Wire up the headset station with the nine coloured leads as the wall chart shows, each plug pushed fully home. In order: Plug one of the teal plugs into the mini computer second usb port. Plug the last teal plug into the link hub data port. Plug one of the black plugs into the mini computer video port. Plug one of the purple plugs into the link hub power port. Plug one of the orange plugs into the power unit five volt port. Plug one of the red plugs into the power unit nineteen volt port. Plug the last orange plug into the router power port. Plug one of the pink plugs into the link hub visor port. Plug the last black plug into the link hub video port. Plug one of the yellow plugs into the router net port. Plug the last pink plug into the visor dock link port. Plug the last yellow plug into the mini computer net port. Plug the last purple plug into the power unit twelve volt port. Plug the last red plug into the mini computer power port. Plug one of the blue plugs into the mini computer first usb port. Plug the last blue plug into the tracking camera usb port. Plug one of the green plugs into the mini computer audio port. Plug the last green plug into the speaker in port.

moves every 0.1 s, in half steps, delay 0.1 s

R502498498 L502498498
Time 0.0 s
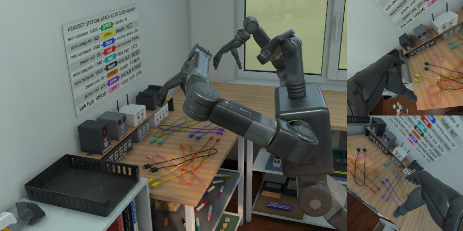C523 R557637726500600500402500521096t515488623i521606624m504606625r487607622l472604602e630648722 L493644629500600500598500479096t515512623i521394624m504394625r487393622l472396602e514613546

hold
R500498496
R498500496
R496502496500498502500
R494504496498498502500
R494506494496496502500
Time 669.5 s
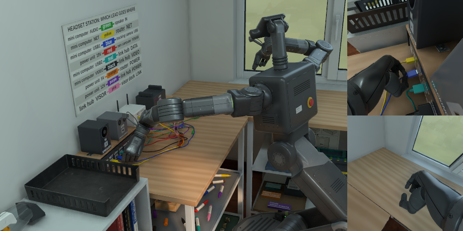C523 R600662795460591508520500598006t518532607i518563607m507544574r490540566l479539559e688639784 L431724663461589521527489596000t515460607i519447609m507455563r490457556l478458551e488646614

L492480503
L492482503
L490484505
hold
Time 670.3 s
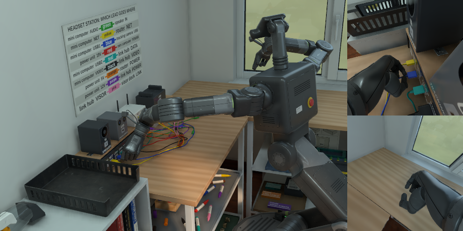C523 R600662795460591509520499598006t518532607i518563607m507544574r490540566l479539559e688639784 L430722662460589521528490595000t513460607i519446609m507455563r490457556l478458551e488645614

L491494507
hold
L489494509
L489492511502502504500
L487492511
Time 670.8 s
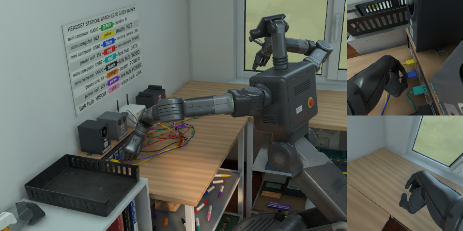C523 R600662795460591509520499598006t518532607i518563607m507544574r490540566l479539559e688639784 L430722662460589521528490596000t513460607i519446609m507455563r490457556l478458551e488645614

L487490509502502504500
L485490509502502504500
L487492511
hold
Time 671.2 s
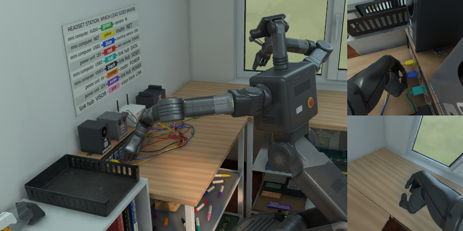C523 R600662795460591509520499598006t518532607i518563607m507544574r490540566l479539559e688639784 L429722662459589521528490595000t513459607i519446609m507455563r490457556l478458551e488645614

hold
L489492511
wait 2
L489492513502502504500
L487492515502504504500
L485492517
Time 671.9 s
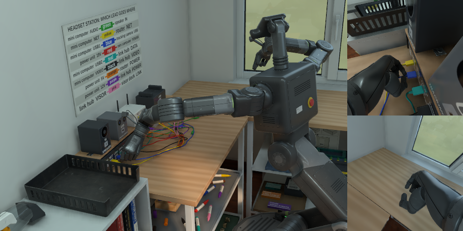C523 R600662795460591509520499598006t518532607i518563607m507544574r490540566l479539559e688639784 L429722662459589521529491595000t512459607i519445609m507455563r490457556l478458551e488645614

L483492519502502504500
L483492519
L485494517
L485492515
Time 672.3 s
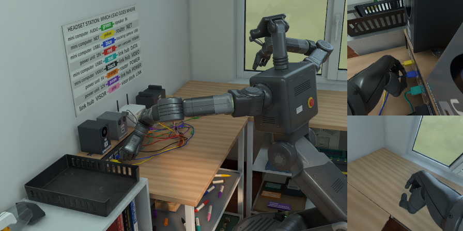C523 R600662795460591509520499598006t518532607i518563607m507544574r490540566l479539559e688639784 L428722663458588521529491595000t512458606i518445609m507455563r490457556l478458551e488645615

hold
hold
hold
L485492517
L483492519
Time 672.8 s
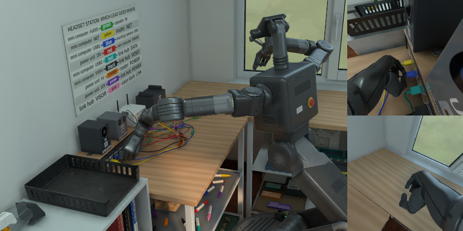C523 R600662795460591509520499598006t518532607i518563607m507544574r490540566l479539559e688639784 L428722663458588521529491595000t512458606i518444609m507455563r490457556l478458551e488646616

hold
L481492519
hold
hold
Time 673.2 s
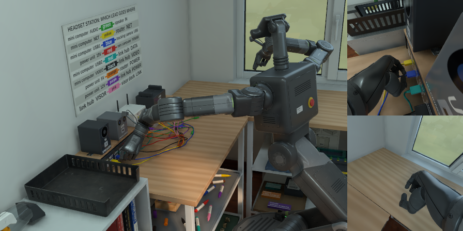C523 R601662795460591509520499598006t518532607i518563607m507544574r490540566l479539559e688639784 L428722664458588521528491596000t512457606i518444609m507455563r490457556l478458551e488646616

hold
L491494507502502502500e500492502
L502498500500502500500t511474477i508530474
L504498498498500498500t509481484i506524481m500501502r500501502l501501501
Lt506497495i502508493m500501506r500501504l501503503
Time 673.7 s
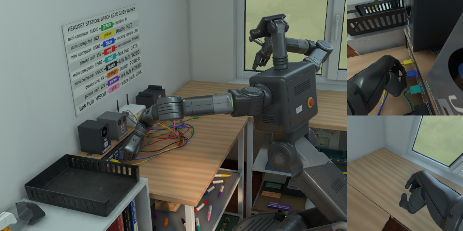C523 R600662795460591509520499598006t518532607i518563607m507544574r490540566l479539559e688639784 L429722664458588521529491595000t513457606i518444609m507455563r490457556l478458551e488645616

Lt505510500i500494499m500501510r500501506l500502505
L502494502t505512501i499491499r500501505l500501504
Lt504512502i499490501l500500503
Lt501506501i499495501m500500502r500500502
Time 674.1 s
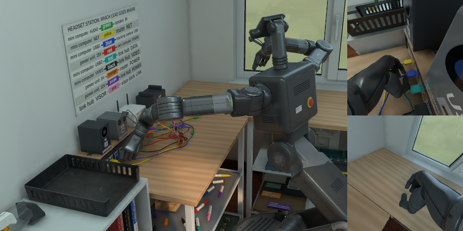C523 R600662795460591509520500598006t518532607i518563607m507544574r490540566l479539559e688639784 L429722664458589520528492596007t518469606i518437607m507456573r490459562l478460556e488645616

Lt500501500i500499500m500500502r500500502l501500502
L502496498t499499500i500501500
L504488498t499499500r500500502l500500502
L506478496
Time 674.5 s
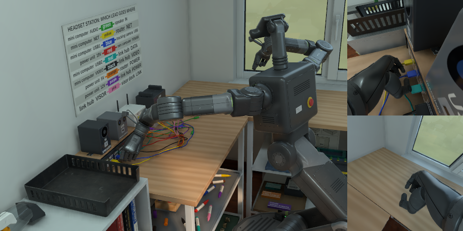C523 R600662795460591508520500598006t518532607i518563607m507544574r490540566l479539559e688639784 L429721664458589520528492596009t518470607i518436608m507456574r490459564l479460558e488644616

L515464493r500501501l500500501
L525454490r500501501
L539446491t500497499i500503499m500500499r500501500
L553444494t500499500i500501500m499500500
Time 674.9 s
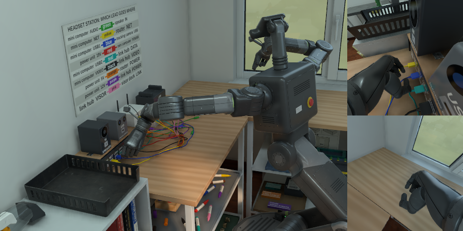C523 R600662795460591508520500598006t518532607i518563607m507544574r490540566l479539559e688639784 L432715662458589520528492596008t517470607i518436608m507456575r490460566l478460559e489643612

L570440501500502500500t500496499i500503499m500500499
L584438508500504500500t500500501i500500501m500500501r500500501
L593444521498506498500t500501500
L596454531496510496500e499476510
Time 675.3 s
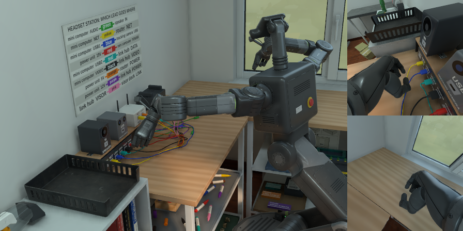C523 R600662795460591509520500598006t518532607i518563607m507544574r490540566l479539559e688639784 L449702664459589521531492595006t518468607i518438608m506456574r490460566l478460559e492639605

L597466545494514494500t500501500
L594474553494516494500
L594482561495518492500
L591486567495518492500
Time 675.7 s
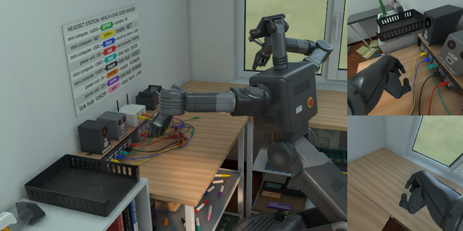C523 R600662795460591509520500598006t518532607i518563607m507544574r490540566l479539559e688639784 L465697672463590522539494592007t517469606i518438608m506456575r490460566l478460559e490636610

L587488571495520492500e490464585
L583490574493520491500e495454596
Re500504502 L579490576492522493500e499466598
L574492580492522493500e501486598
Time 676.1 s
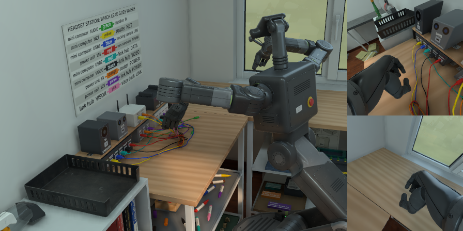C523 R600662795460591509520499598006t518532607i518563607m507544574r490540566l479539559e688639784 L485695689472593522552496585007t517469607i518438608m506456575r490460566l478460559e488628631

L572494584493522491500e507492601
L566492587493522491500
L564496589492522493500
L559500593492522493500
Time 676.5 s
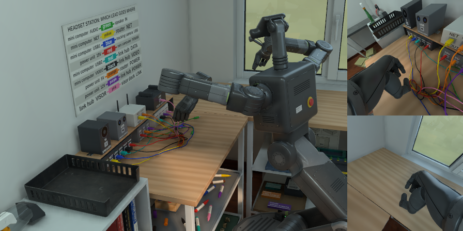C523 R600662795460591509520500598006t518532607i518563607m507544574r490540566l479539559e688640784 L498694706480596520564497577007t517469607i518438608m506456575r490460566l478460559e490626651

L553504594492522493500
L549508598492520493500
L541516597492520495500
L535526597494518498500
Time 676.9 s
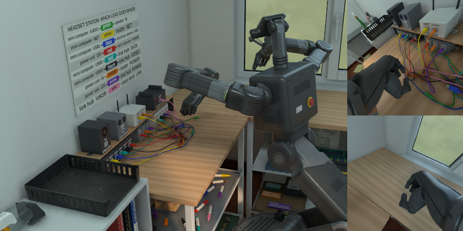C523 R600663795460591508520500598006t518532607i518563607m507544574r490540566l479539559e688640784 L507695723486598517573499569007t517469607i518438608m506456575r490460566l478460559e495627666

L527538594494516498500
L523548592496514498500
L516558587496512498500
L510564583498510498500
